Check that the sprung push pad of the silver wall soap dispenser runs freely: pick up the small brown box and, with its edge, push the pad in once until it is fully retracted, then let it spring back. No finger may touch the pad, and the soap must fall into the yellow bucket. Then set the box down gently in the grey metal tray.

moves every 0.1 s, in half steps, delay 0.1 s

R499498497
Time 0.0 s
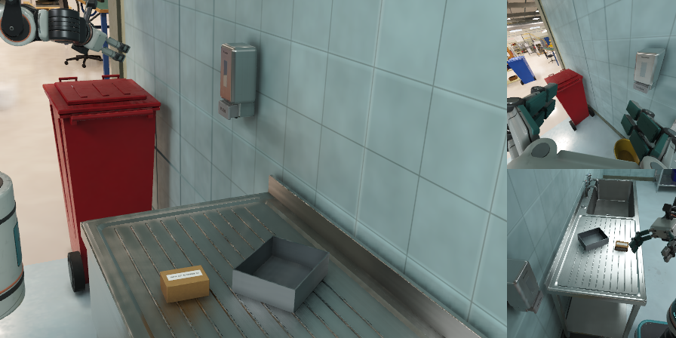C521 R399564656514529595588539475120e276510588

R498506503498500496500
R494520513494500491500
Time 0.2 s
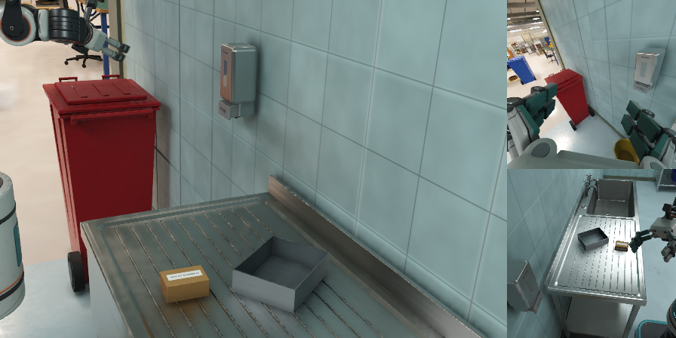C521 R399564656514529595588539475120e276510588

R492538523488500485500
R490554532482500480500
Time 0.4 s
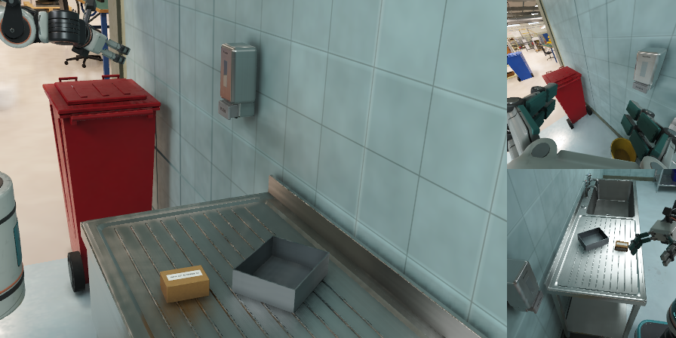C521 R398567658515532594590534474120e276510587

R489568538479498478500
R486578542474496478500
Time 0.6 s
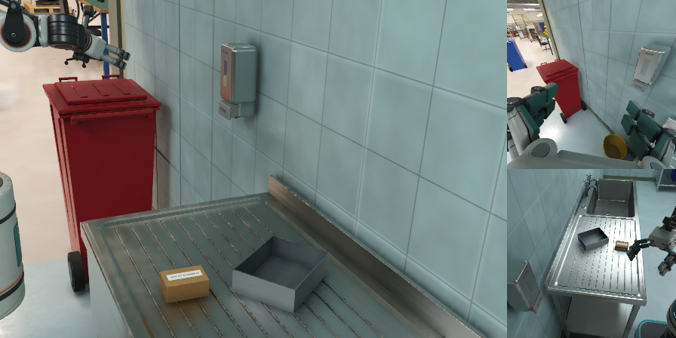C521 R397574662518537591593525472120e276510583

R488582543471494478500
R488580543471492478500
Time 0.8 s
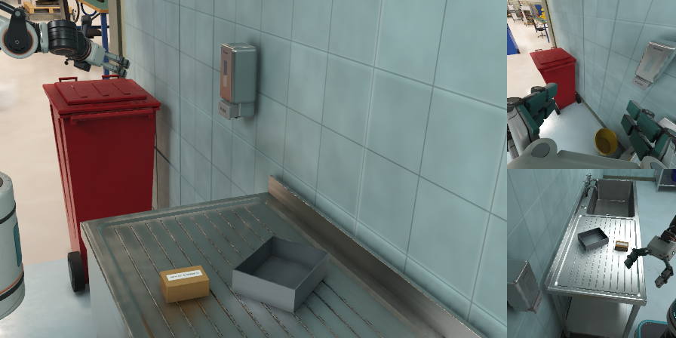C521 R396584668520544587595514472120e279509579

R489578541471490478500
R489574541471488478500
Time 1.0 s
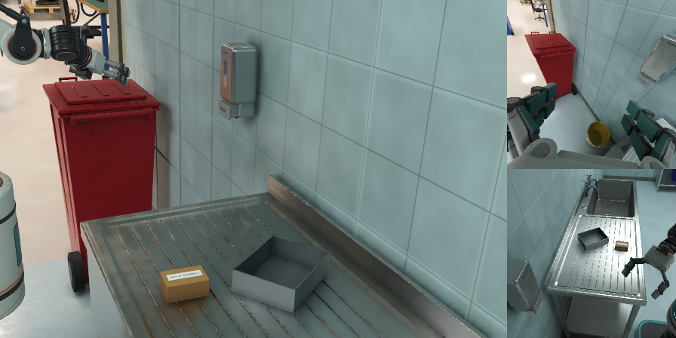C521 R394593673521551583596503474120e285507576

R490570539471488478500
R491568535474488478500
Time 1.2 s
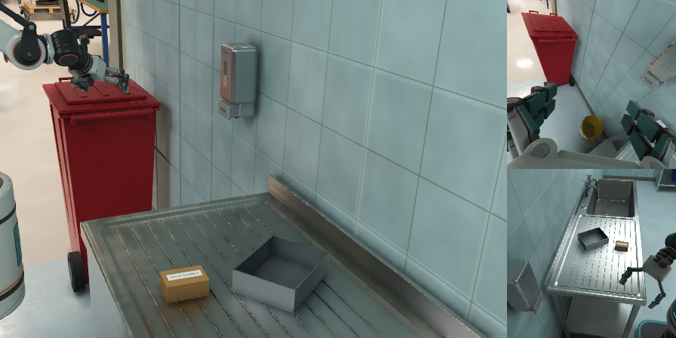C521 R393601677522558578597492479120e292505575

R491564530476488479500
R495558525477486477500
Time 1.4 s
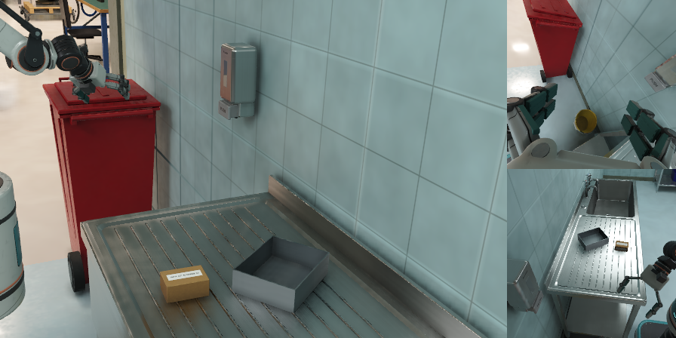C521 R393609682524563574597481484120e300503577

R499554519475484476500
R502552511475484476500
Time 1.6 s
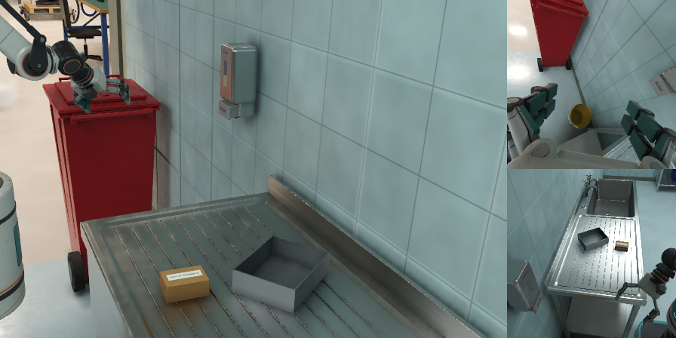C521 R392616685526567569595471492120e308501581

R506548499477484477500
R512542486479484478500
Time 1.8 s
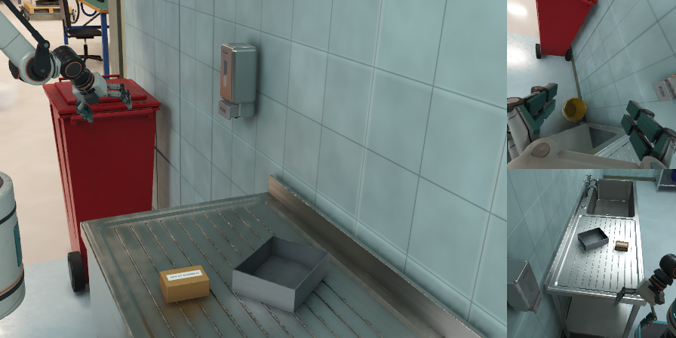C521 R393622686529570565592461501120e314500586

R520538470477484480500
R525536456476482479500
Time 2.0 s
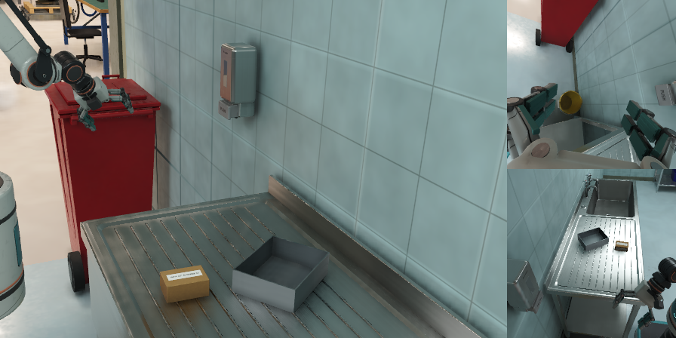C521 R395627684531573561588454510120e319500590

R529534443476482482500
R534532431475482483495
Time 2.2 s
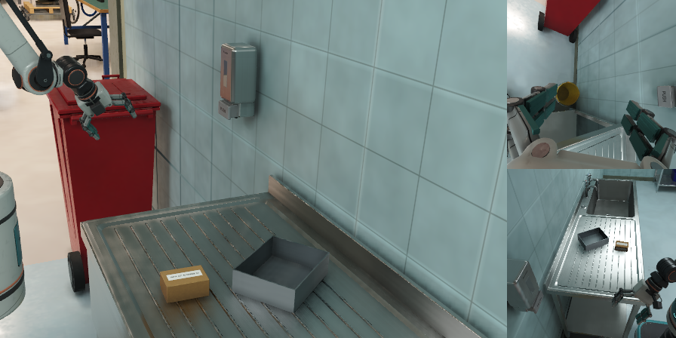C521 R398631679533576556583448521120e322500593

R537528421474480485500
R537524409476478486491
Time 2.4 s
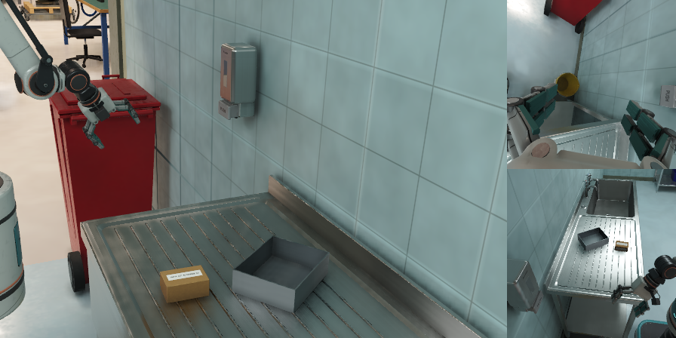C521 R402635671534578552577445532120e325500595

R536522404477478487500
R536518401479480488497
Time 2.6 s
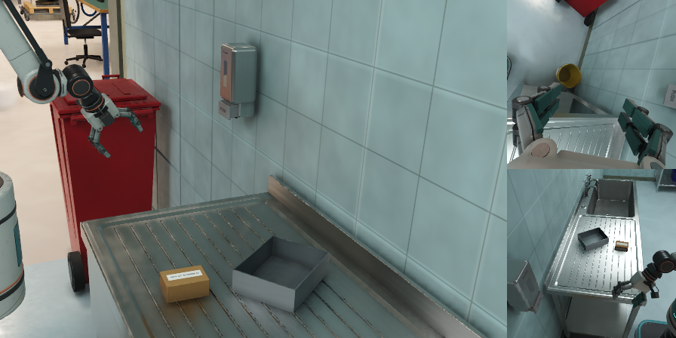C521 R406638661534581548571444544111e327501596

R537516399479480488500
R535514398479480488497
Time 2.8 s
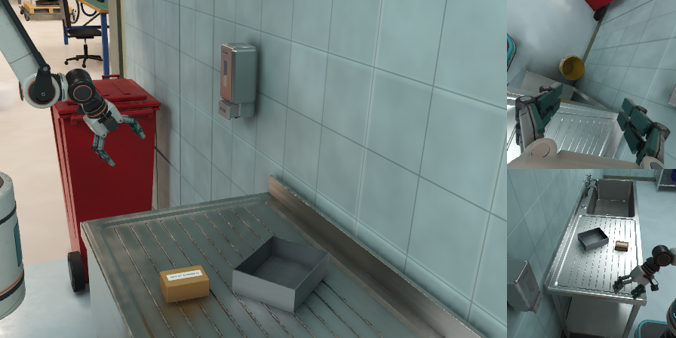C521 R410640650534583545564445553108e329501595

R537512399481480489500
R537512399481482489497
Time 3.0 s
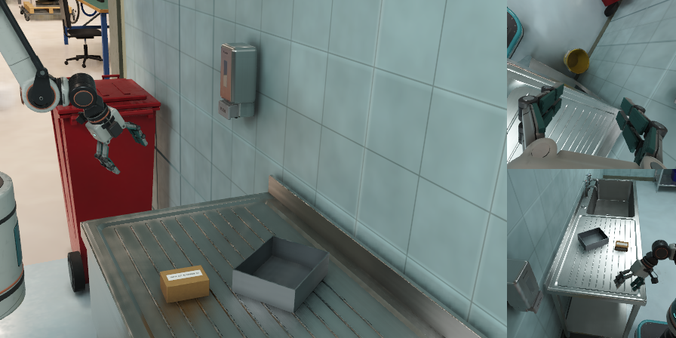C521 R415642639534584542557446562104e331501595

R537512399482482488500
R537512399480482487500
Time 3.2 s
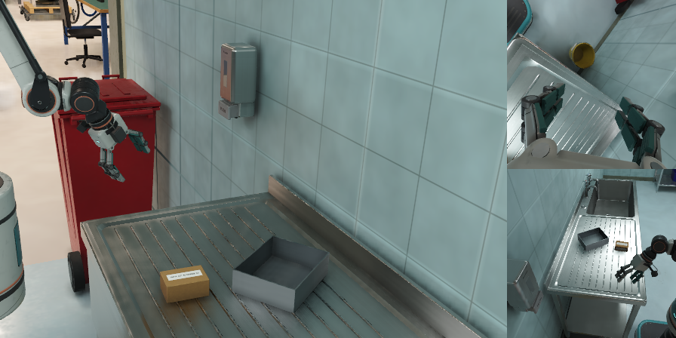C521 R419644629535585539549448570101e334501594

R537510399480482487500
R536510401482482488496
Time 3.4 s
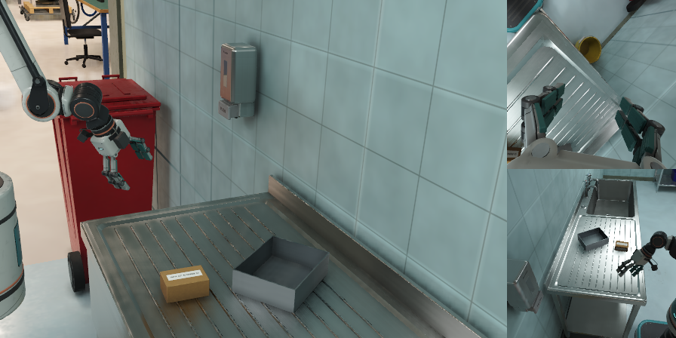C521 R423645618536586536541451577101e338502592

R536510401482482488500
R538508400480482487500
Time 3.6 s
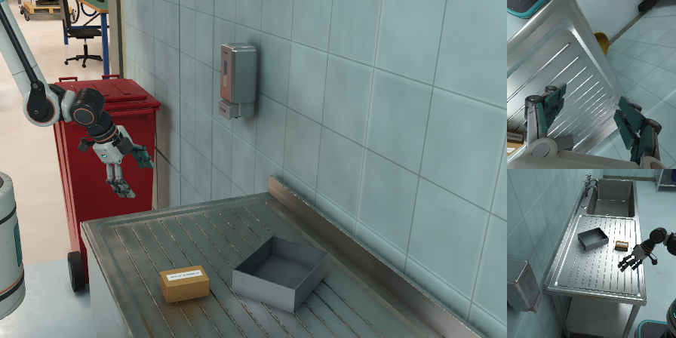C521 R427647607538586533533454583097e342503590

R538508400479480488500
R538508400481480489500
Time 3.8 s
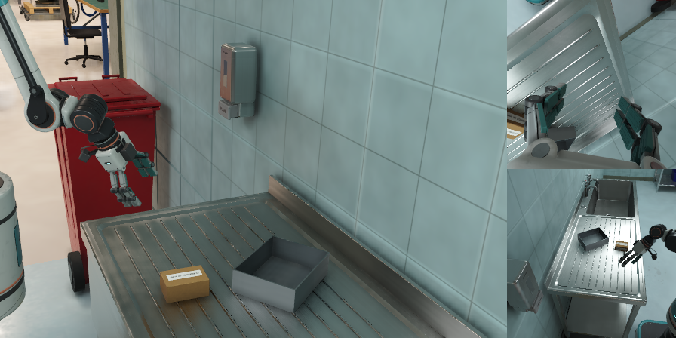C521 R432648596540587530524459588097e346504587

R540506402481480489500
R540506402482478488500
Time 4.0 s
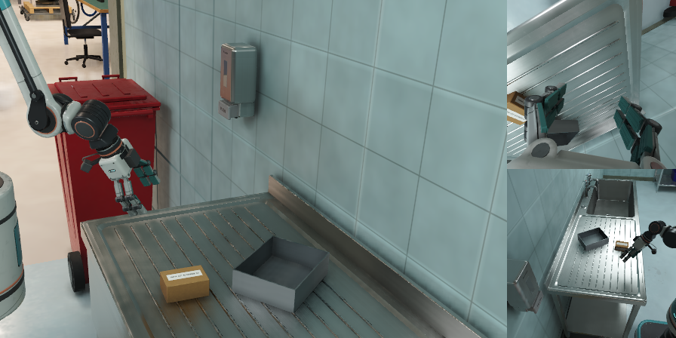C521 R436649585541587527514464592097e350505584

R540506402482476488500
R538504400479476488500
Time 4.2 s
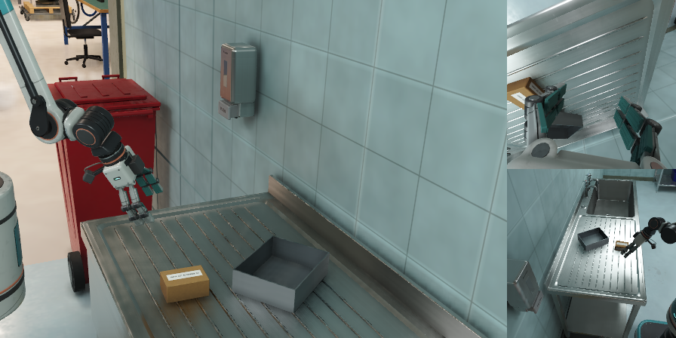C521 R441650574543587526504470595097e353507580

R537504402479476488500
R536506404482474488500
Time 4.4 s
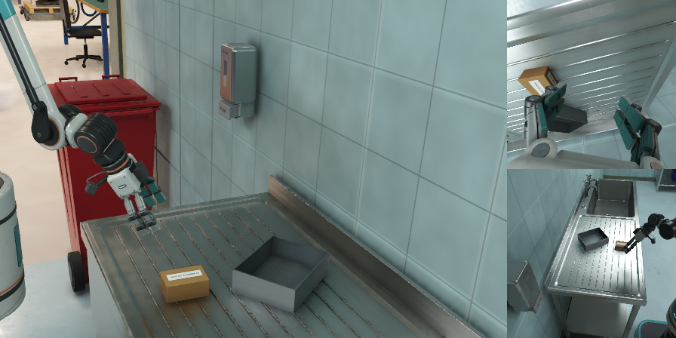C521 R445651563544587523493477597097e357508575

R534508403482474488500
R533512401481474489500
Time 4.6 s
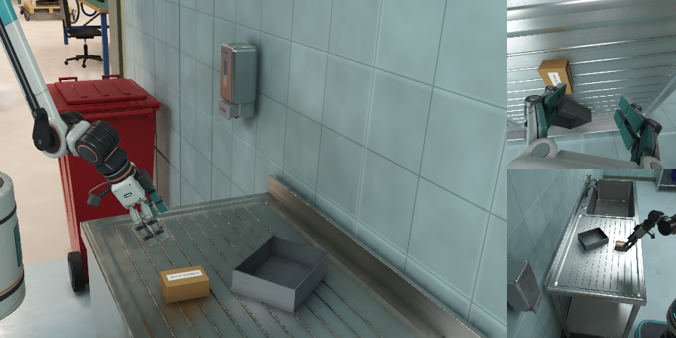C521 R450652552546586523482484597097e360511570

R529516411481478489500
R524522429485482490500
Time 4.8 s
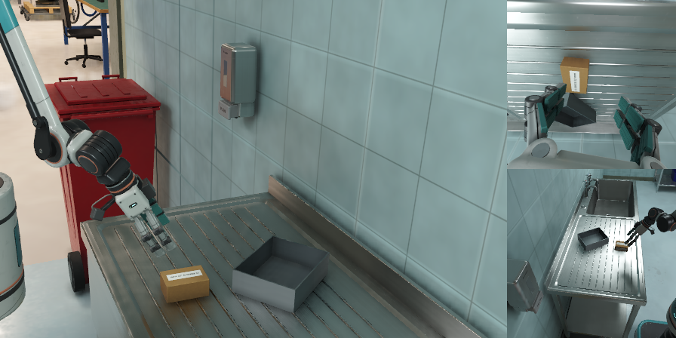C521 R454654541547586521472492596097e364514565

R517524454490486493500
R510524475493492496500
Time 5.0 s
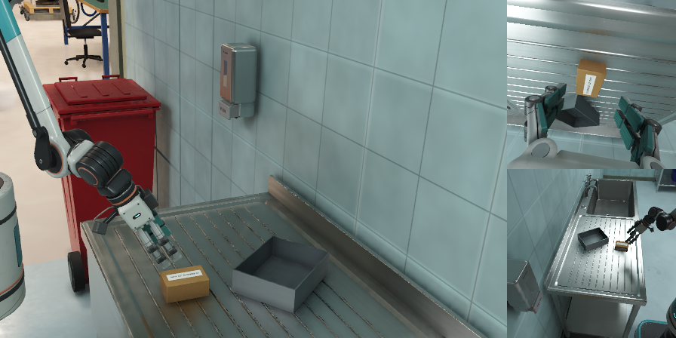C521 R456657534549585521465497594097e367517560

R502516489
R498506499
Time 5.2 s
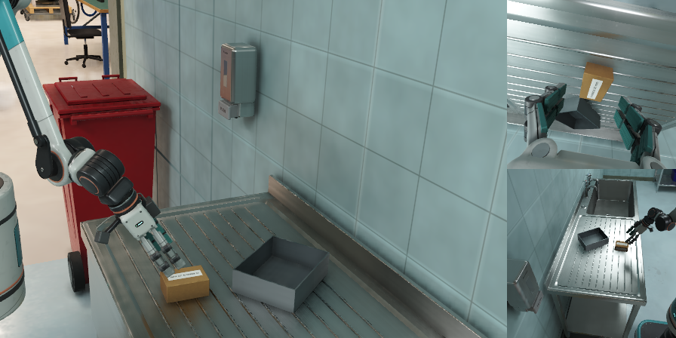C521 R458660532549585520463500593097e370520557

hold
hold
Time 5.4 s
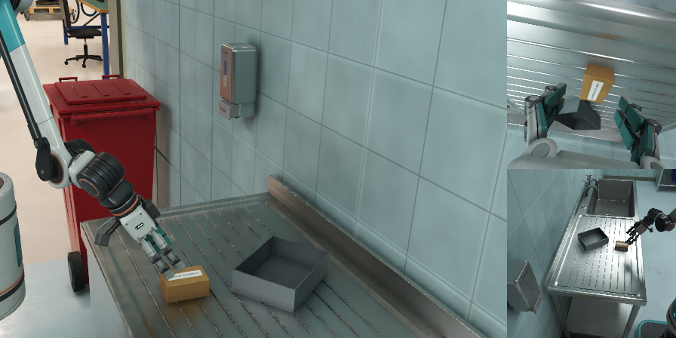C521 R458661532549585520463500593097e371521557

hold
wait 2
R496492502
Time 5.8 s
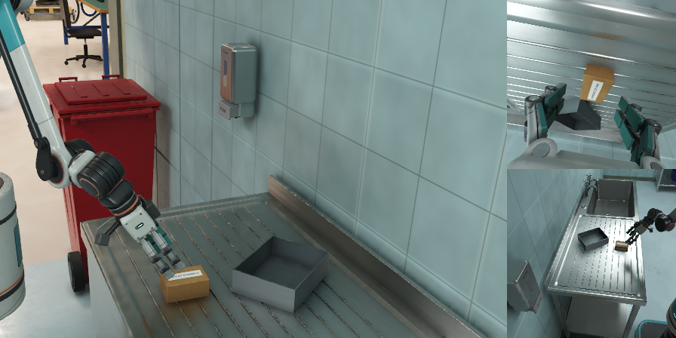C521 R458661532549585520463500593097e371521557

hold
hold
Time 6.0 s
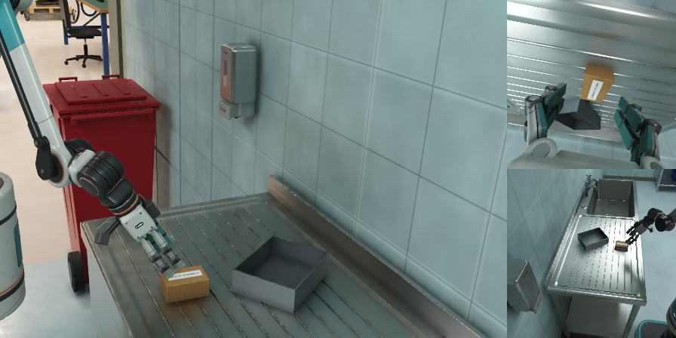C521 R457660532549585520463500593097e370520557

hold
R503512507
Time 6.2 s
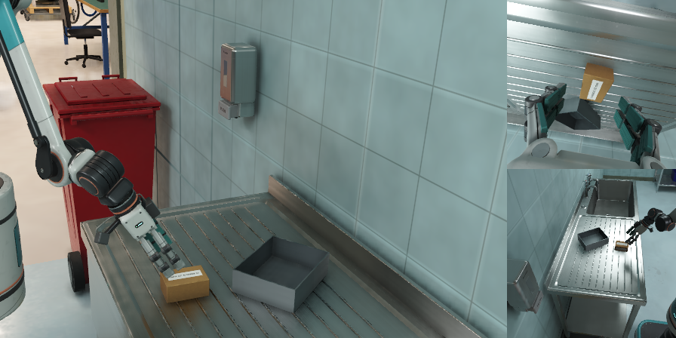C521 R457660532549585520463500593097e370520557

R508528513
R514542515
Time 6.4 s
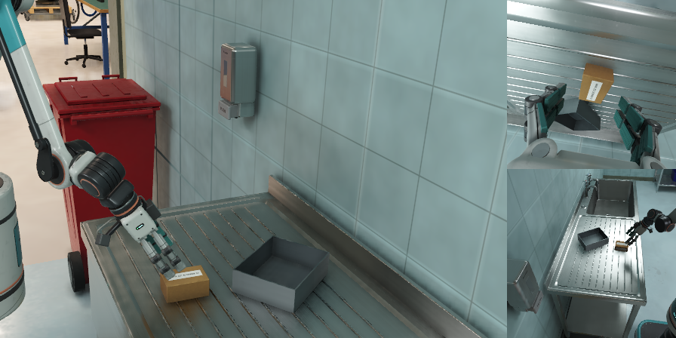C521 R458662533549585520463500593097e371521557

R513550513
R509546511
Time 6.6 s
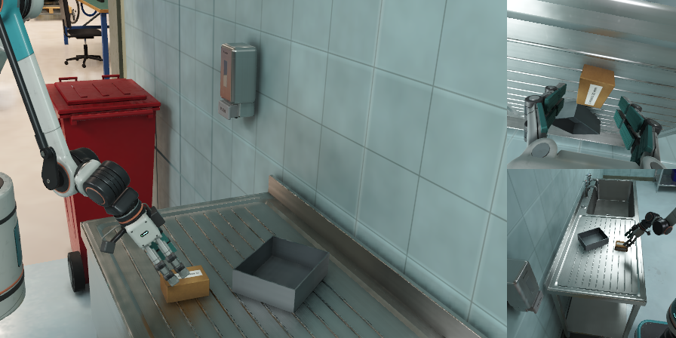C521 R460668534550585520463500593097e375524555

R504538508
R499526504499500502500
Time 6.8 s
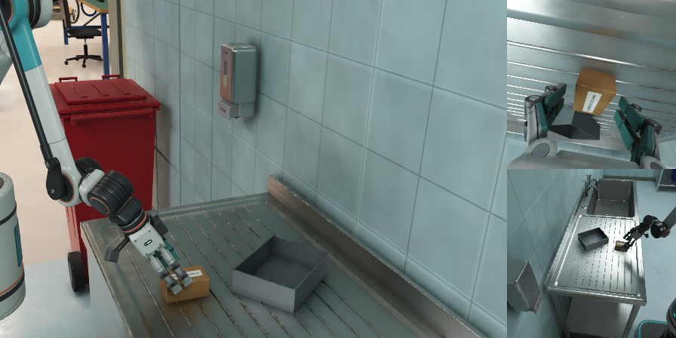C521 R461673536550585520463500593097e380528554

R499516502
R497506501
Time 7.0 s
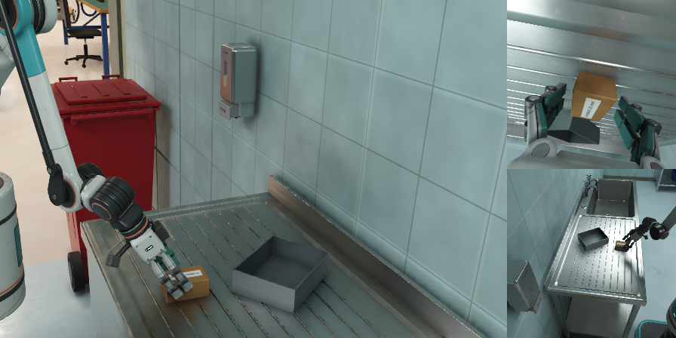C521 R462676536549585519463500593097e382531553

R497500501
hold
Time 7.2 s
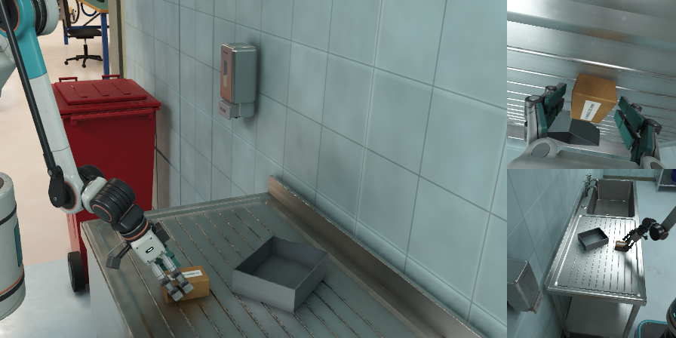C521 R462677536549585519463500593097e383532552

R497498501500500500461
hold
R497496501
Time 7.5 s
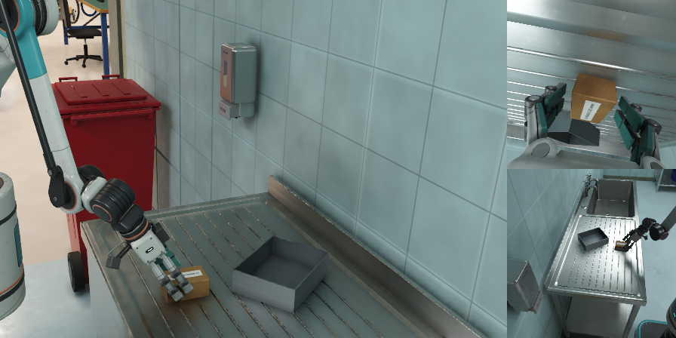C521 R462677536549585519463500593097e383532552

hold
hold
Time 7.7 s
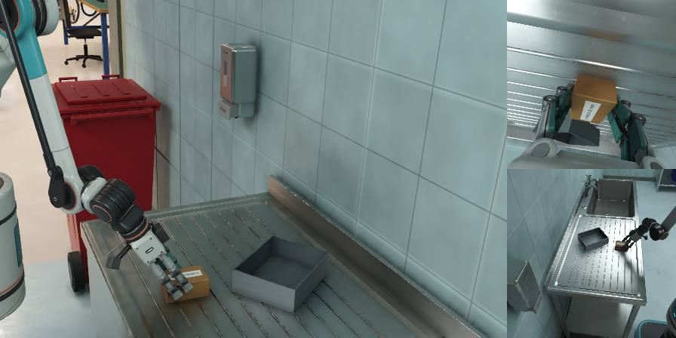C521 R461677536549585519463500593067e383532552

hold
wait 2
R499476502
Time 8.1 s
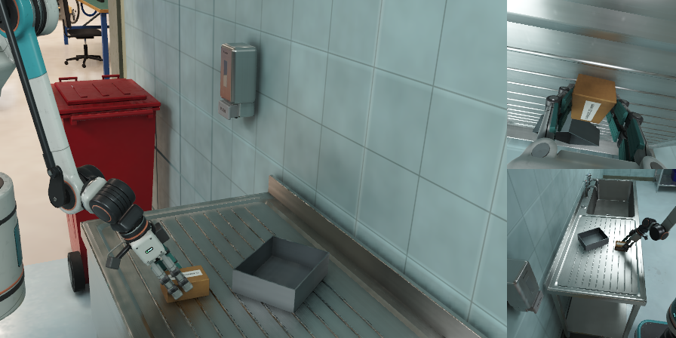C521 R461677536549585520463500593066e383532552

R500456507
R498444532
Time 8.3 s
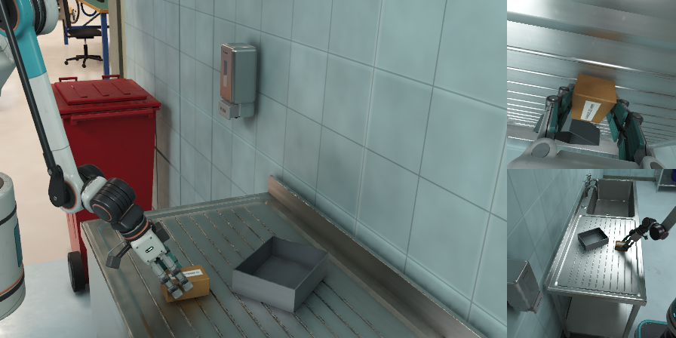C521 R462675536549585520463500593066e382531553

R497442558500500500500
R498452581499500502500
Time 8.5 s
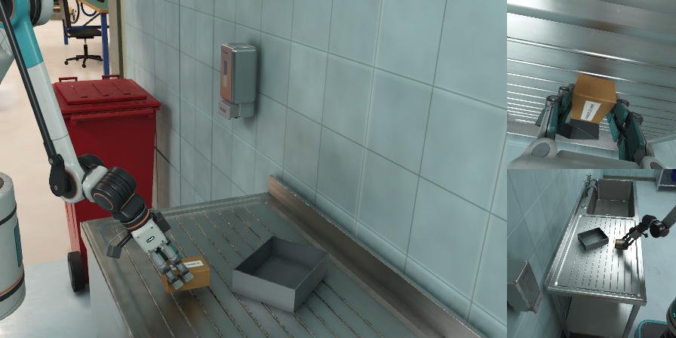C521 R462670539548585520463500593066e379526557

R500466597499500502500
R498472603501498503500
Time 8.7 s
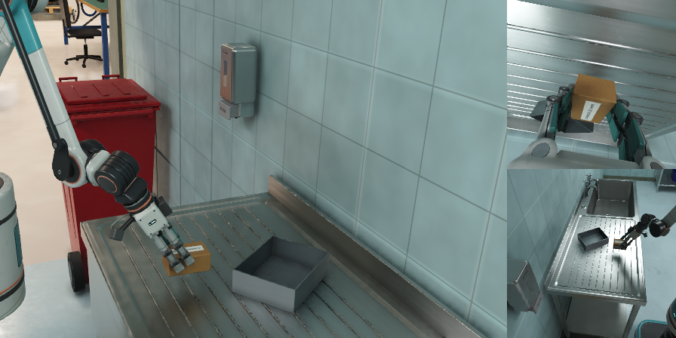C521 R462664547547586519463500593066e376521563

R497474601501498503500
R495474600501498503500
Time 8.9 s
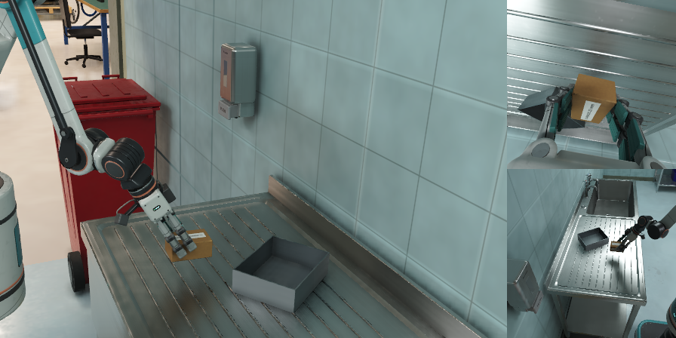C521 R462662559546587518463500593066e374518570

R495474603
R495474603502496501500
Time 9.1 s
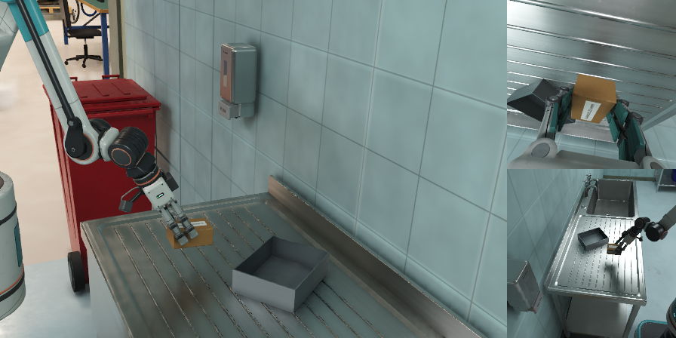C521 R462659570545588518462500593066e372516576

R497472601501496503500
R498472600501496503500
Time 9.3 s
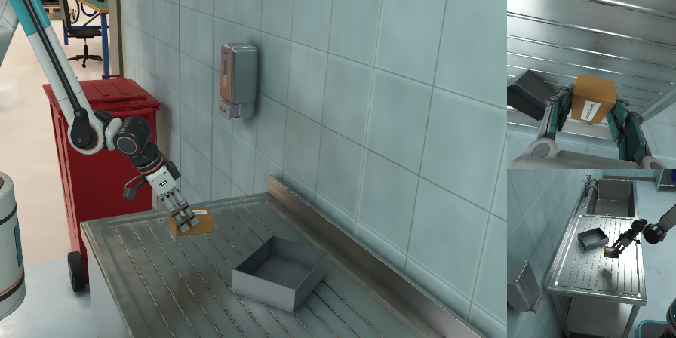C521 R461657582544588519462499592066e370514582

R498472603501496503500
R498472603502498504500
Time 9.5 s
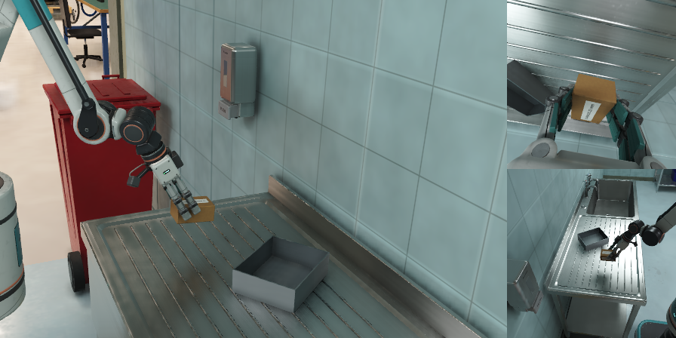C521 R461654593542589519460499592066e367512587

R497474601502498504500
R497474601
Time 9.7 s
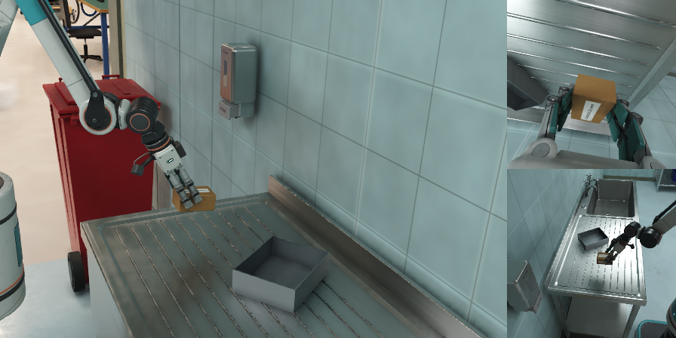C521 R461651604540589519460499592066e364510591

R497474601501496503500
R495476600
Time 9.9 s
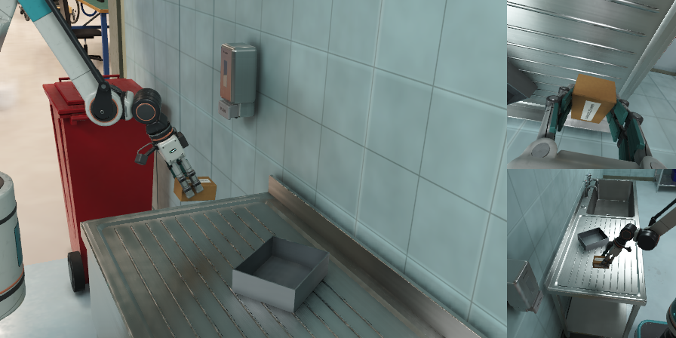C521 R461649616539590519459498591066e362509596

R495476600501498503500
R495474600501498503500
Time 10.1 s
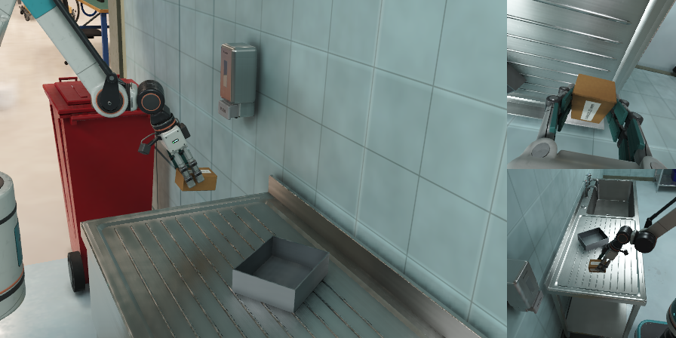C521 R460647627538591519458498591066e360509599

R495474600499498502500
R493474599499498502500
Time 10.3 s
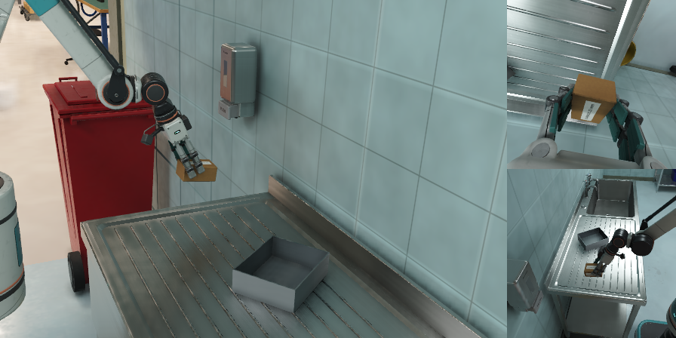C521 R460644639536591519458498591066e359509603

R492474601501498503500
R493474599501498503500
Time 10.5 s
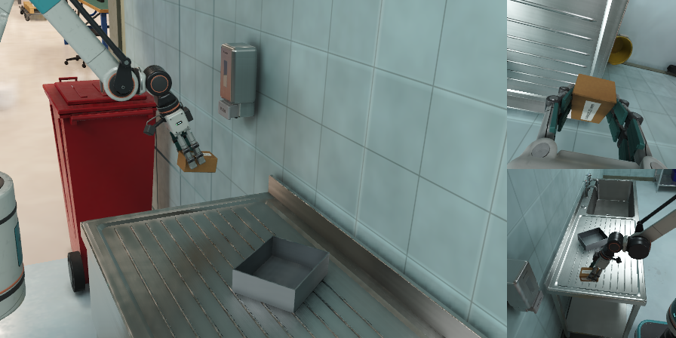C521 R459642650535592518458499591066e357509606

R495474600501498503500
R496474599501498503500
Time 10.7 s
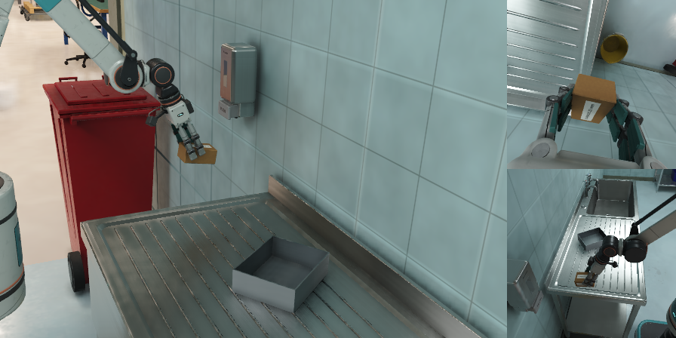C521 R459639662534592518457499590066e357509610

R496474599501498503500
R494474598
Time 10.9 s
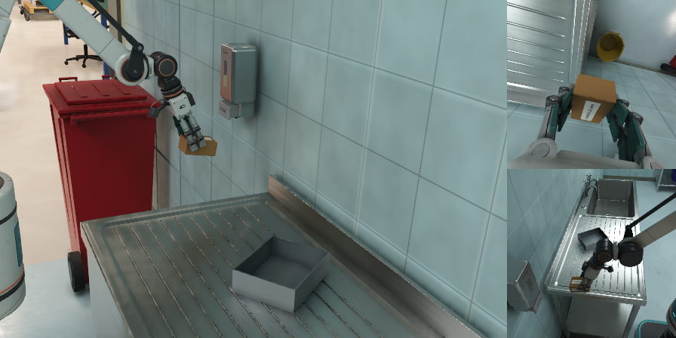C521 R458637673533593517457498590066e357510614

R493474599499500502500
R494474598
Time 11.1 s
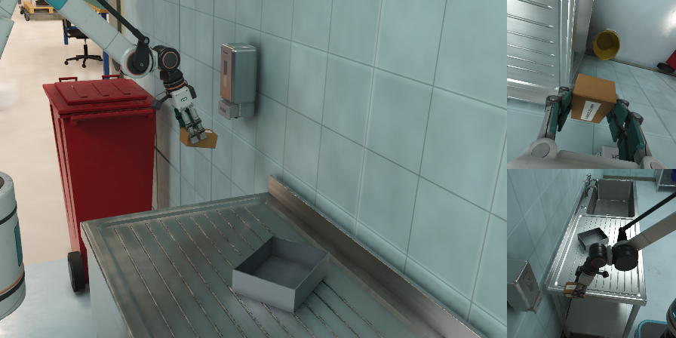C521 R458634684532593517456498590066e357511618

R495474596499500502500
R496476584
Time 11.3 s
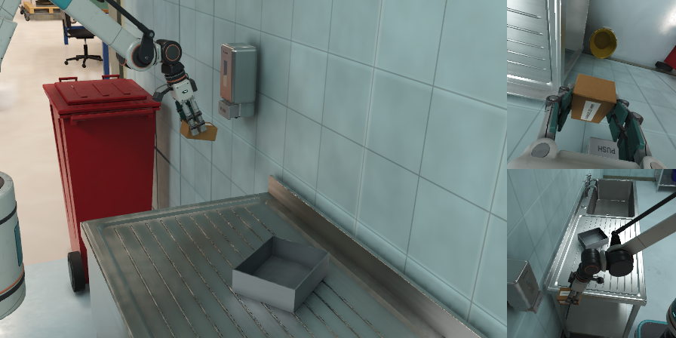C521 R457632696531594516457499590066e358513622

R498480571500500500500
R502484550
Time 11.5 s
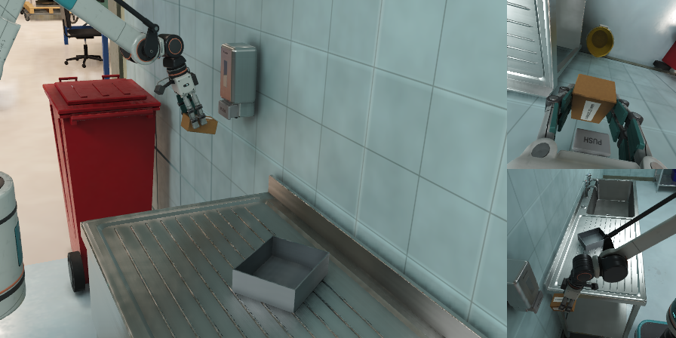C521 R457629706530594515457500590066e359515627

R507490529
R505494511501500498500
